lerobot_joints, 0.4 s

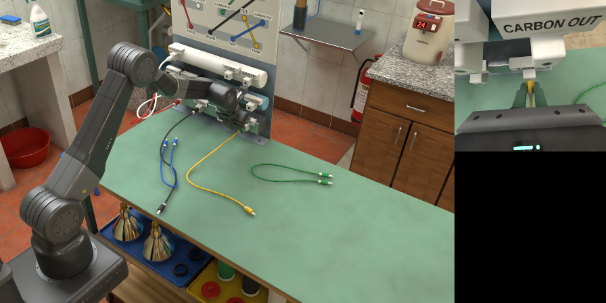R joints 1 54 61 1 34 -3, 793 -72 82, 50 1 -86, 2 -100 0, 15. Torso joints 424. Base. Camera -306 -813 979, 65 47 -60, 60 -80 2
{"j1.pos": 0.8, "j2.pos": 54.1, "j3.pos": 61.5, "j4.pos": 1.4, "j5.pos": 34.1, "j6.pos": -2.8, "grip.pos": 13, "t1.pos": 424.5, "forward.pos": 0.0, "left.pos": 0.0, "turn_left.pos": 0.0}

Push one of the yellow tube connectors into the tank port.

{"j1.pos": 0.8, "j2.pos": 55.6, "j3.pos": 59.0, "j4.pos": 1.8, "j5.pos": 34.2, "j6.pos": -3.0, "grip.pos": 0, "t1.pos": 424.3, "forward.pos": -0.1, "left.pos": 0.0, "turn_left.pos": 0.0}
